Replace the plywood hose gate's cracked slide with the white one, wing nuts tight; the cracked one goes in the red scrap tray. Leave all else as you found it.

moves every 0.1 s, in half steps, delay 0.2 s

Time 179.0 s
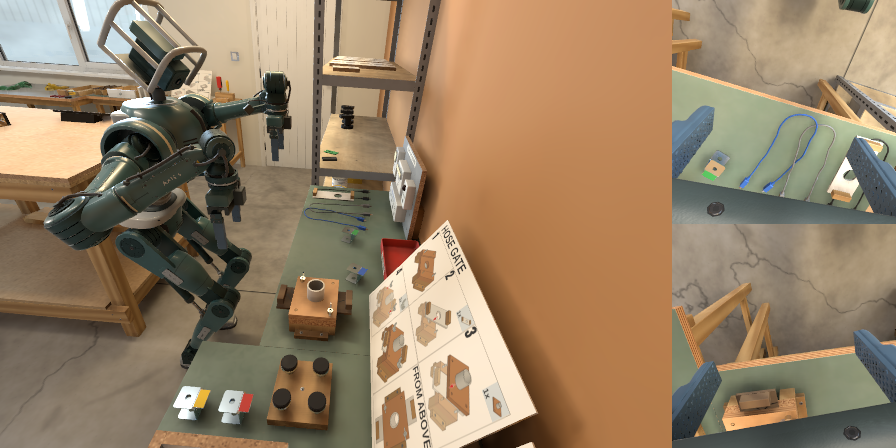C532 R441609406499600500499500600110e380585375 L457587495500600500498500600110e441558563

hold
B501499499
B504496498
B508491496
B512486493
B515482490
B518479488
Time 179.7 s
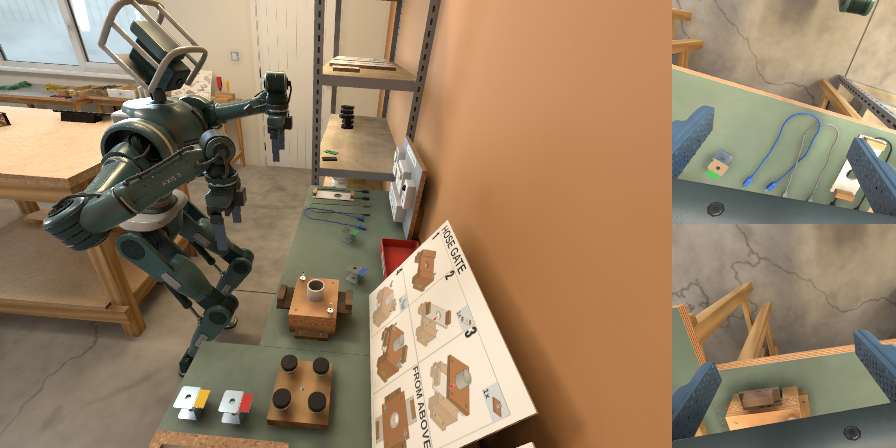C532 R442609402499600500500500600110e381585371 L460587492500600500499500600110e445558558

B522475487
B525472485
B527469484
B528466482
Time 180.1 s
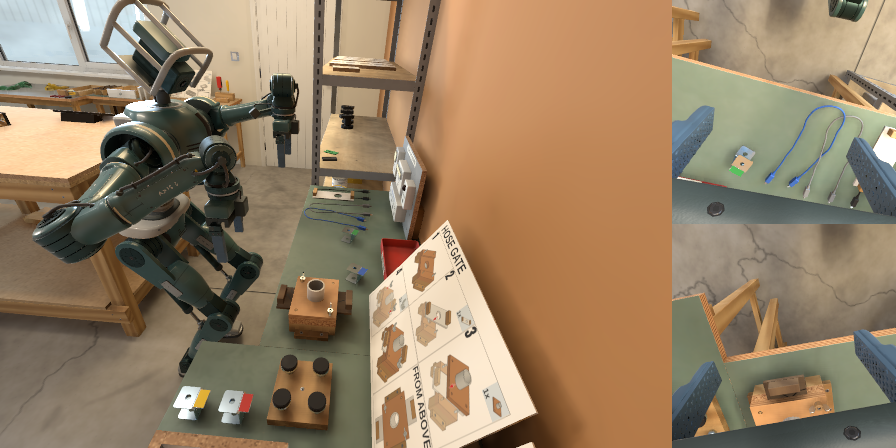C532 R447609389499600500503500600110e385585360 L467587478500600500503500600110e456558544

B530464481
B531463480
B532462480
B533462480
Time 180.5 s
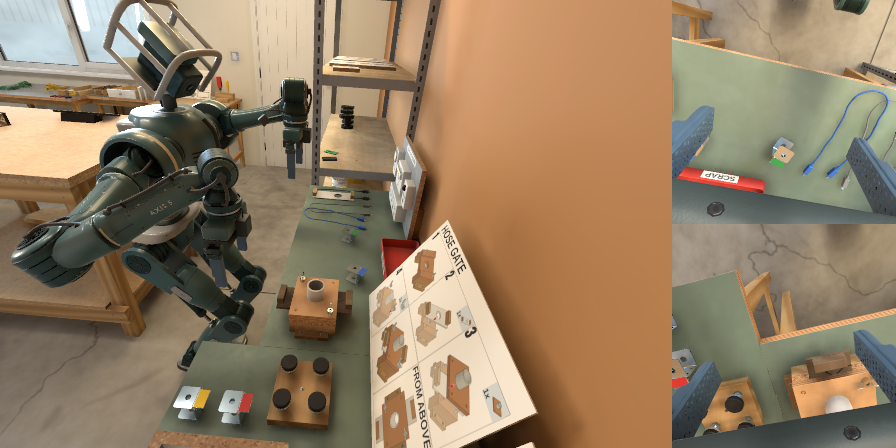C532 R453609369499600500509500600110e389585343 L478587456500600500508500600110e471558523

B533462480
B532462480
B530464481
B529466482
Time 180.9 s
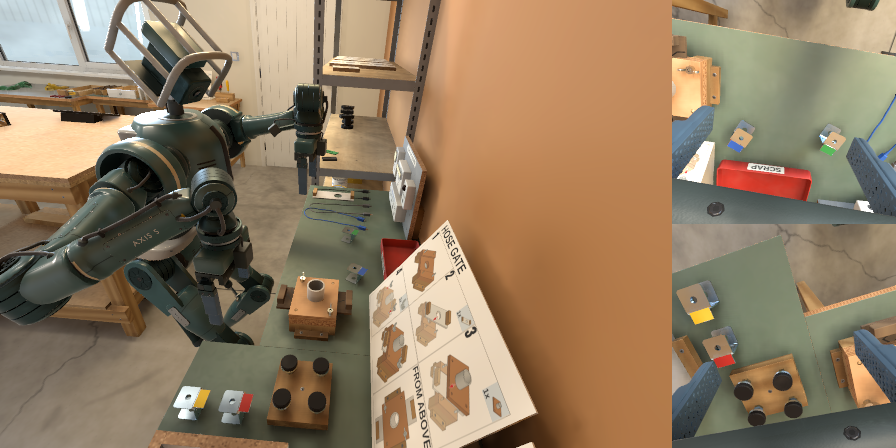C532 R458609350499600500514500599110e392585329 L488587435500600500514500599110e482558505

B527468483
B525470484
B523474486
B520477488
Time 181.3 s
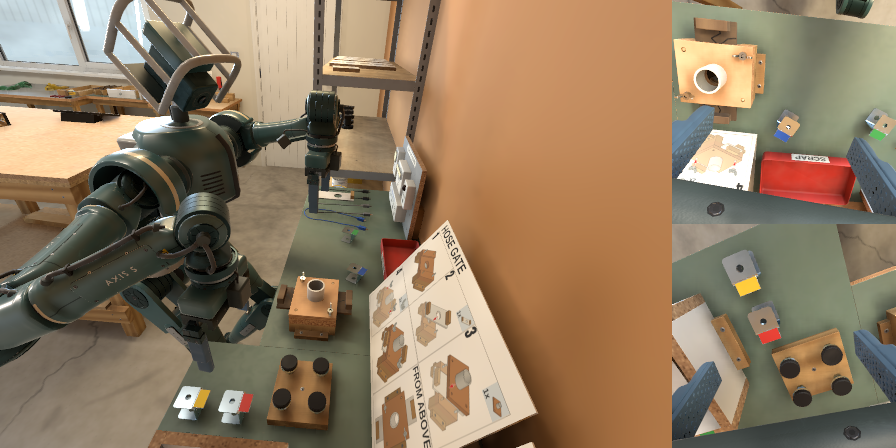C532 R461609329499600500520500598110e395585312 L496587413500600500519500598110e494558482

B517481490
B513485492
B509489494
B505494496
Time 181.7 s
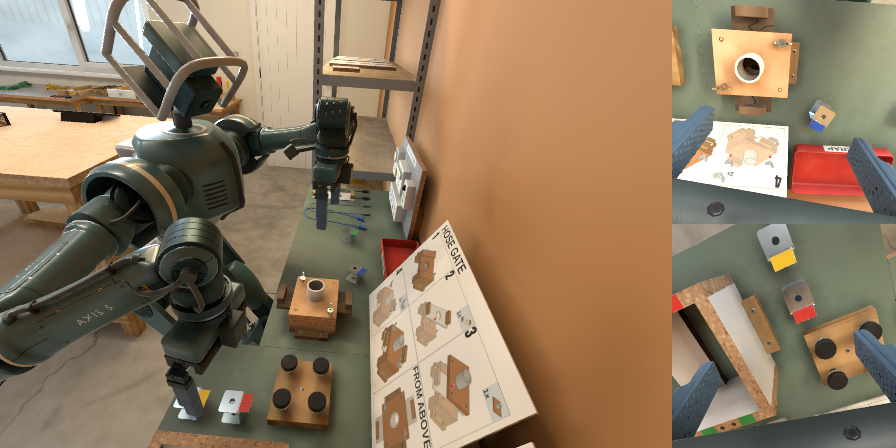C532 R463609314499600500523500597110e397585300 L502587397500600501523499597110e502558467

hold
hold
hold
hold
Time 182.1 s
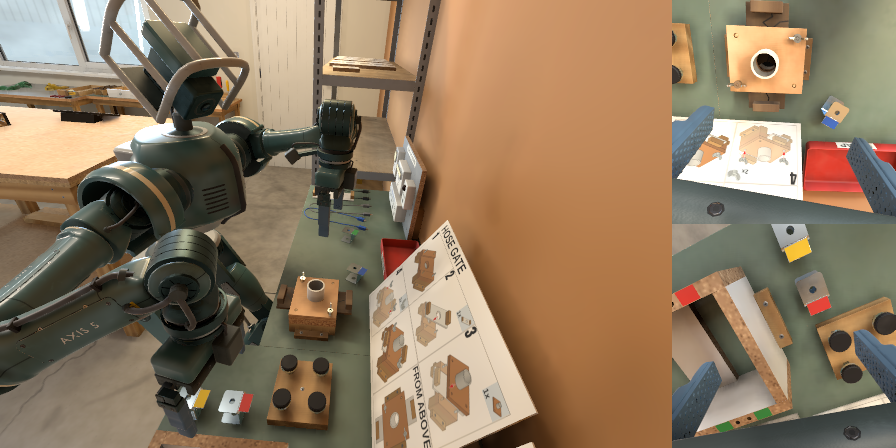C532 R464609310499600500525500597110e397585297 L503587392500600501524499597110e504558462

L490520502500518500487e502496510
L478542506500540500467e504490520
L468558509500556500500e505494526
L462570509500566500460e508512518
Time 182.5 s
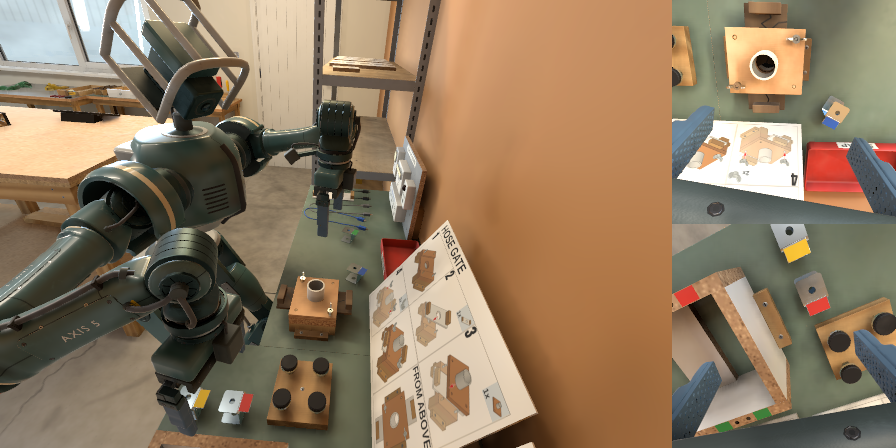C532 R464609310499600500525500597110e397585297 L502589392500600500529500596107e504558463

L460580509500572500467e512534512
L460582509500572500460
L460590509500568502467
L464594507500562502472
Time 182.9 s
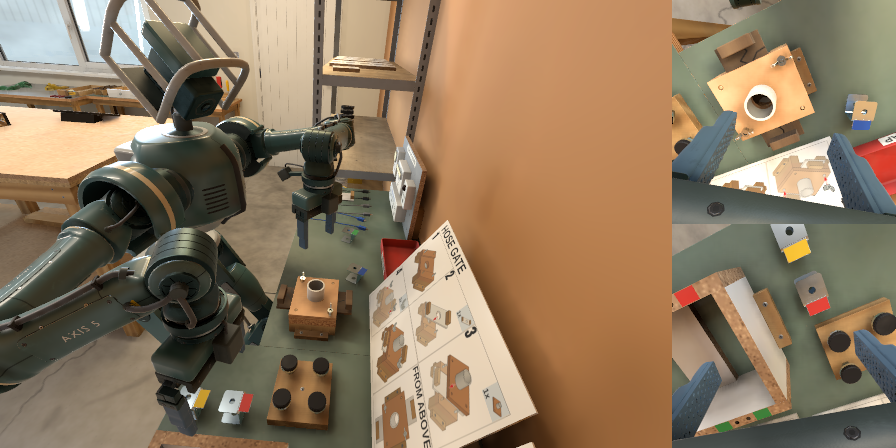C532 R464609310499600500525500597110e397585297 L494604394501600500570499572071e506561467

L476586505500544500500
L486568504500522500500
L494538502500508500500
L500512500
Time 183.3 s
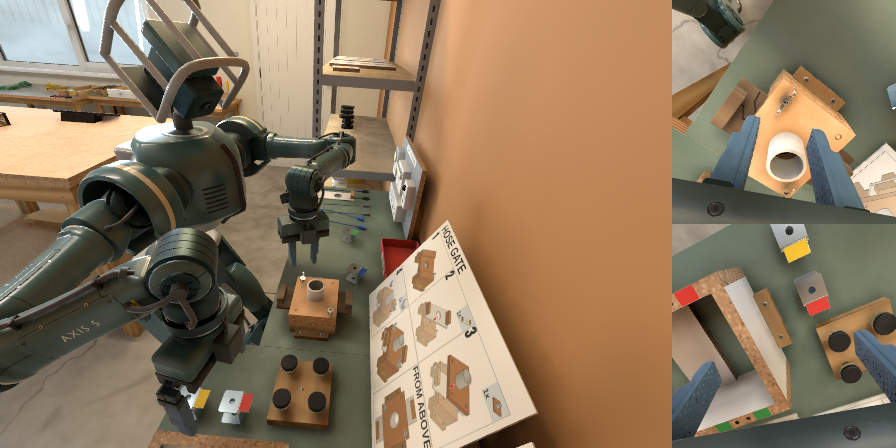C532 R464609310499600500525500597110e397585297 L487623396500600500594500534035e508572467

hold
hold
L502518506500498500500
L504538512498496500500
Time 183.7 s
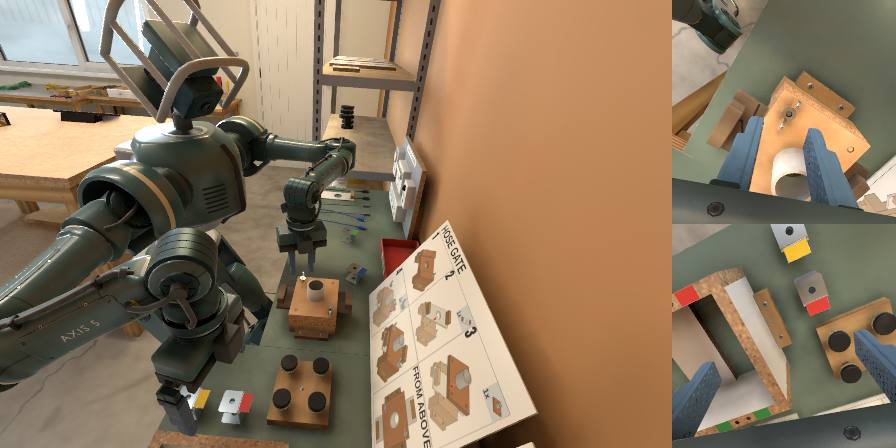C532 R464609310499600500525500597110e397585297 L486628396500600500595500531034e508575467

L502542508
L500532502e500508500
L500518500e500502500
hold
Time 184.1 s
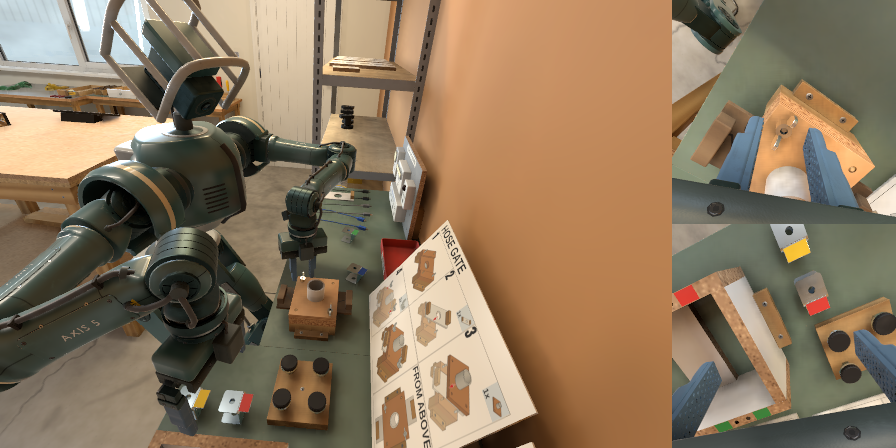C532 R464609310499600500525500597110e397585297 L486635398500600500595500533034e509579469

hold
L500498500500500500466
hold
hold
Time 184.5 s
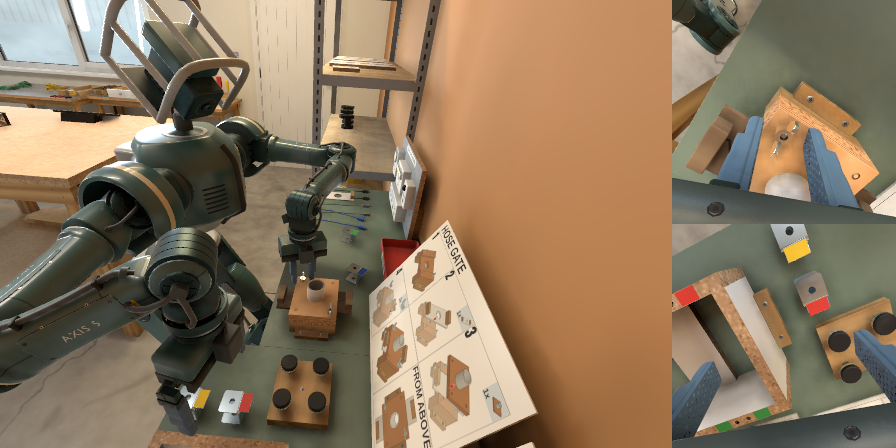C532 R464609310499600500525500597110e397585297 L486637398500600500595500533032e509579469

hold
hold
hold
L500500500500494500500
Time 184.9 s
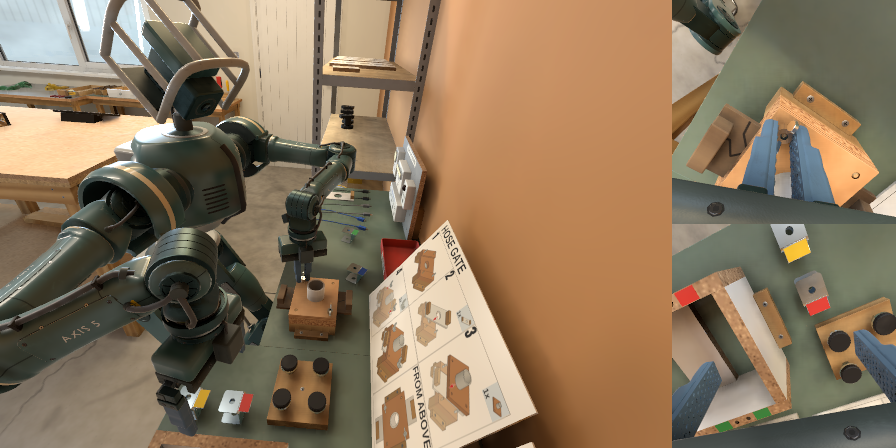C532 R464609310499600500525500597110e397585297 L486636398500600500595500533012e509579469

L500500500500464500500
L500500500500434502500
L500500500500420502500
L500500500500422502500
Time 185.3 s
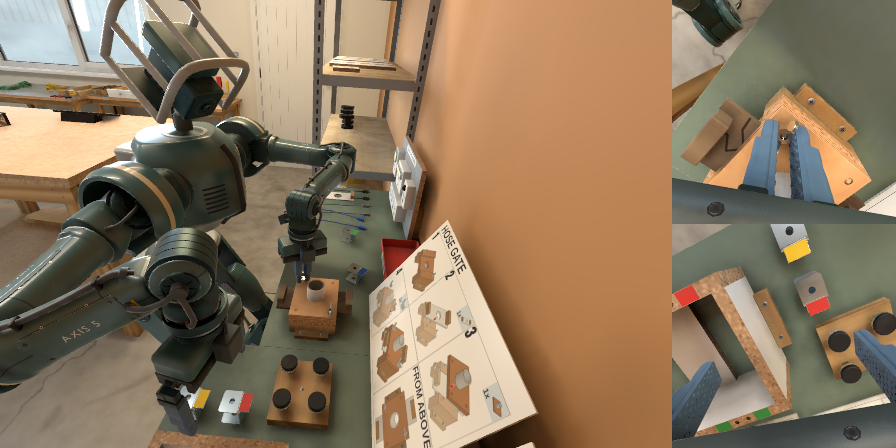C532 R464609310499600500525500597110e397585297 L486636398500600500587500549012e509579469

L500500500500452502500
hold
L500500500500498500500
hold
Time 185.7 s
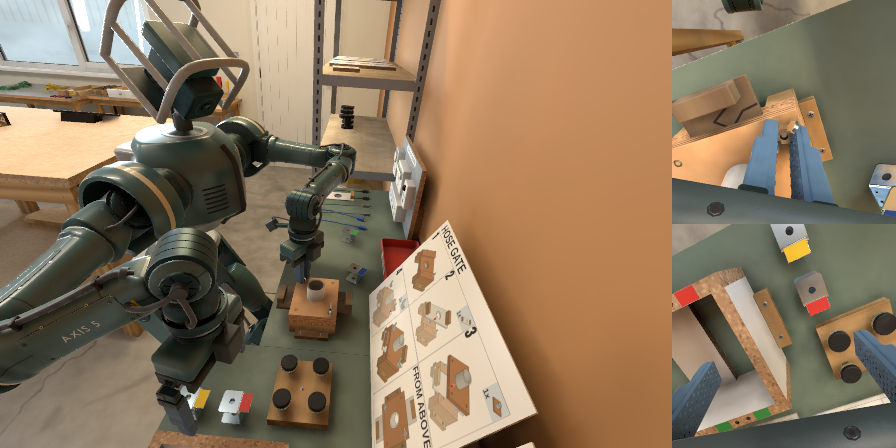C532 R464609310499600500525500597110e397585297 L486636398500600500558500581012e509580469

hold
L500500500500500500528
hold
hold
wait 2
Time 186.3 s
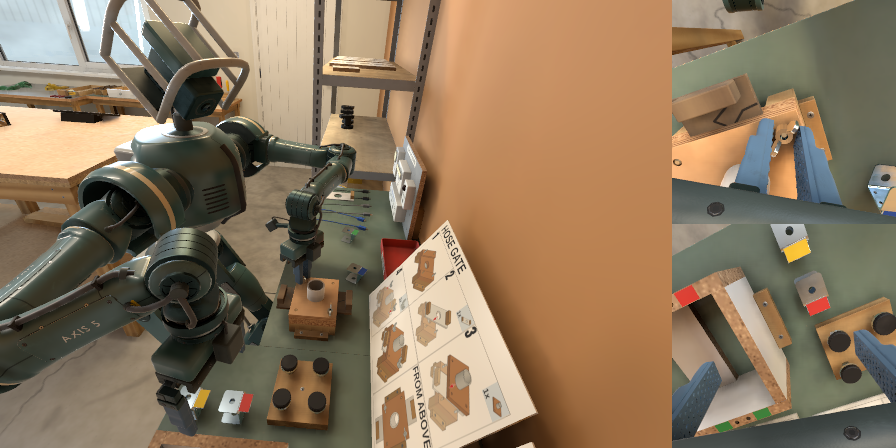C532 R464609310499600500525500597110e397585297 L486636398500600500558500582023e509580469

hold
L504500500
L518498496
L532494497
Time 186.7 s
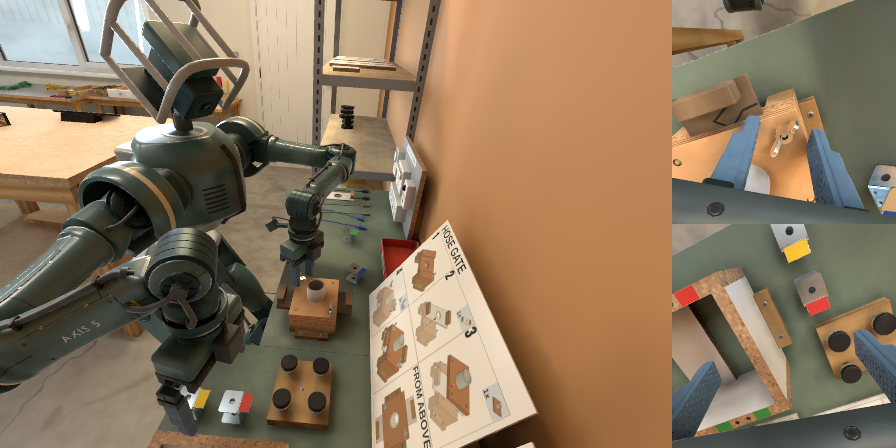C532 R464609310499600500525500597110e397585297 L486636398500600500558500582040e509580469

L538494505e504490516
L536498517
L525500529
L513500540
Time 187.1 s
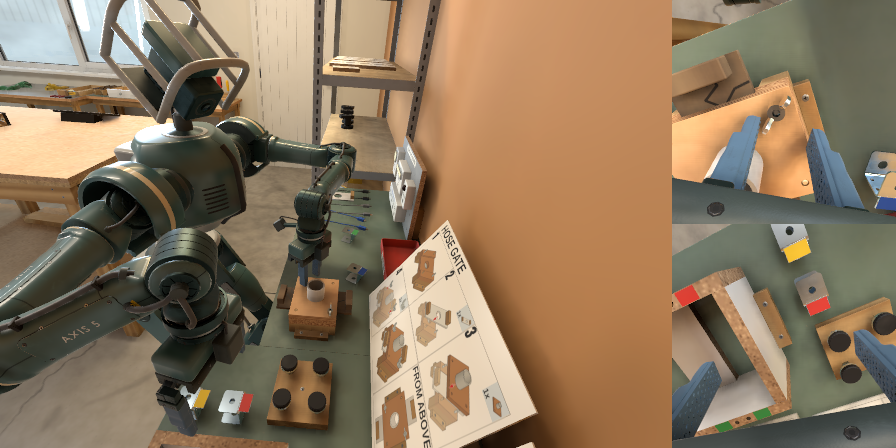C532 R464609310499600500525500597110e397586297 L493636398500600500558500582040e509579472

L483500546
L455500541
L448500517
L456500491
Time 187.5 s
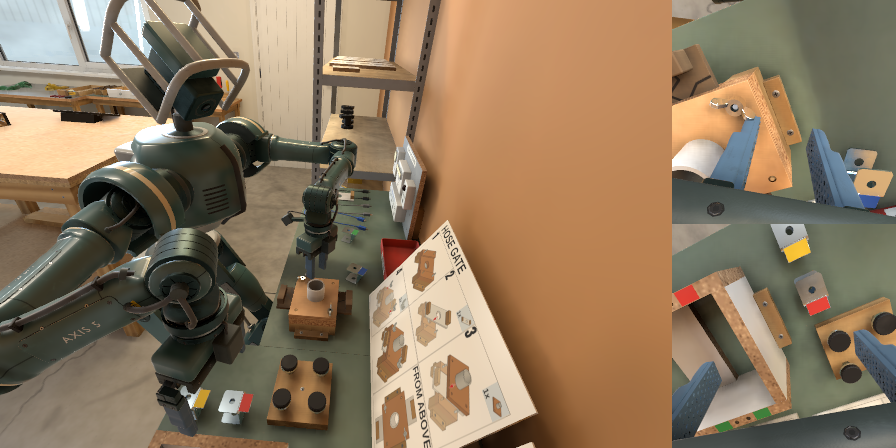C532 R464609310499600500525500597110e397586297 L493636406500600499558501582040e510579480

L471502469
L487502460
L517500456
L547498459
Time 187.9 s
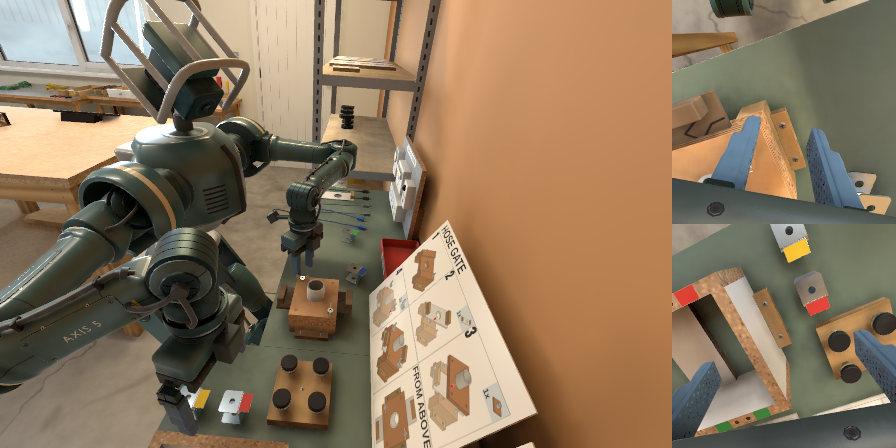C532 R464609310499600500525500597110e397586297 L485636404501600500558500582039e509579473

L552500481e500494500
L544500507
L529500529
L513500540
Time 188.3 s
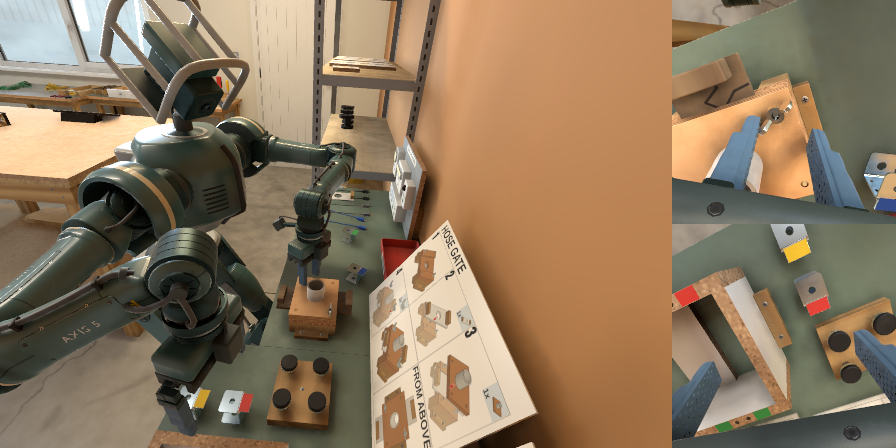C532 R464609310499600500525500597110e397585297 L492636398500600500558500581040e509579471

L483500546
L455500541
L448500517
L456500491
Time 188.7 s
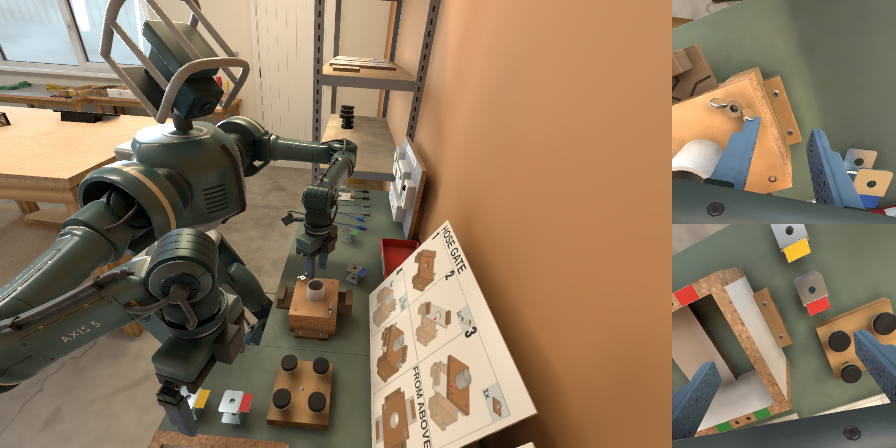C532 R464609310499600500525500597110e397585297 L493636406500600499558500582040e510579480

L471500469
L487500462
L517500456
L545500459
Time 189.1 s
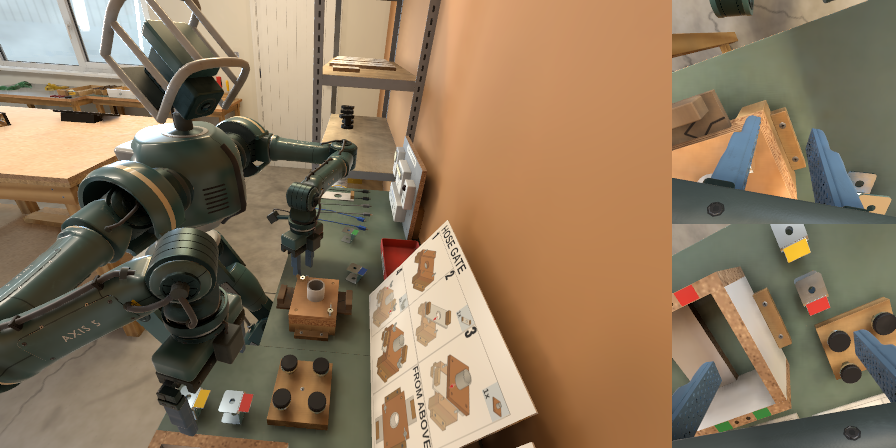C532 R464609310499600500525500597110e397585297 L485636405501600500558500582039e510579476

L552500479
L544500507e504496520
L529500531e505492534
L517500538
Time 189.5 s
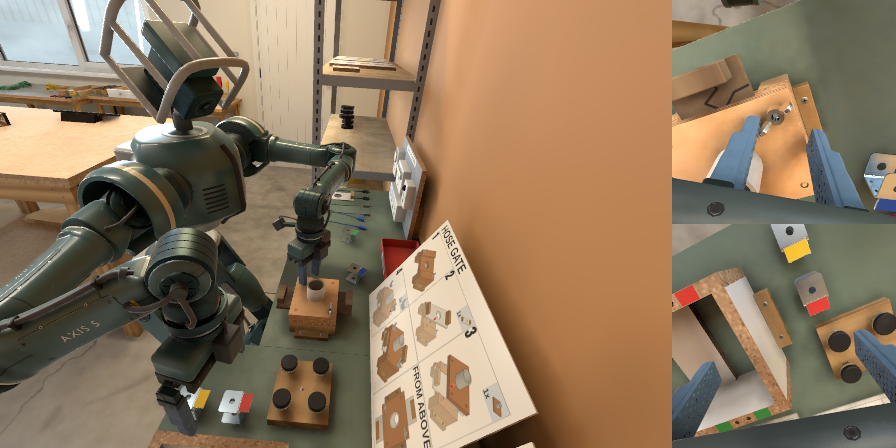C532 R464609310499600500525500597110e397585297 L492636398500600500558500581040e509580470

L507500526
L502500508
hold
hold
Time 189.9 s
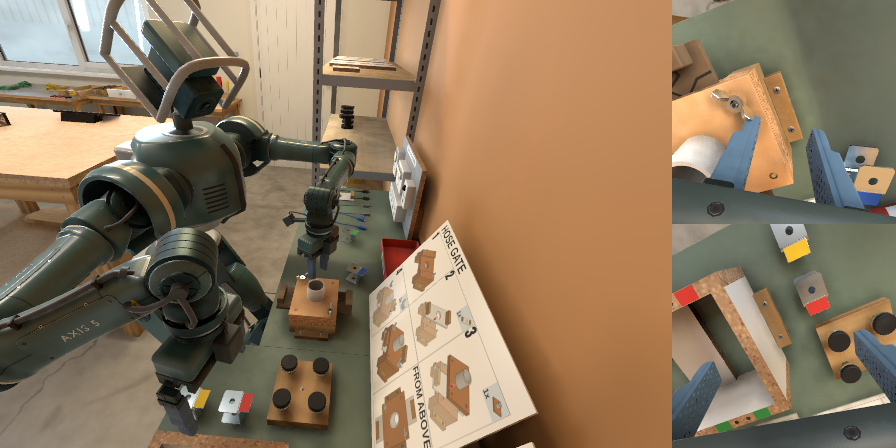C532 R464609310499600500525500597110e397585297 L496636404500600499558500582040e510579477

L474500519
L451500533
L444500517
L456500491
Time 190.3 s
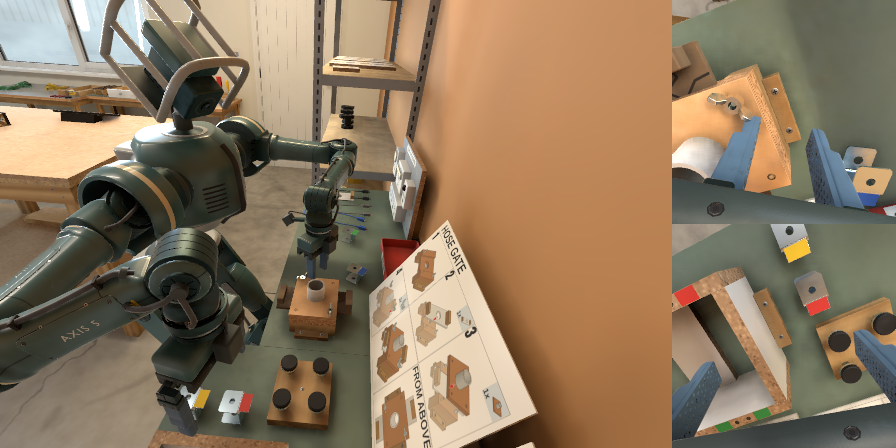C532 R464609310499600500525500597110e397585297 L493636406500600499558500582040e510579480

L471502471
L487502462
L517500456
L547498459
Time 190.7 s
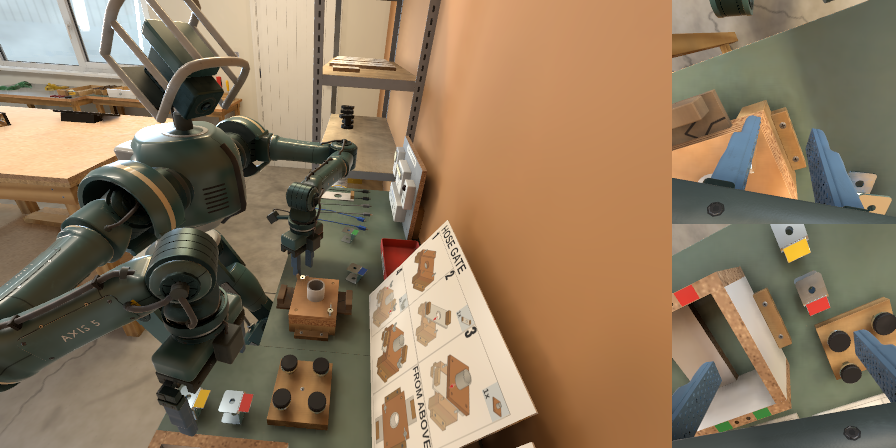C532 R464609310499600500525500597110e397585297 L485636405501600500558500582039e510579476

L552500481
L542500509
L529500531
L515500540e505494538
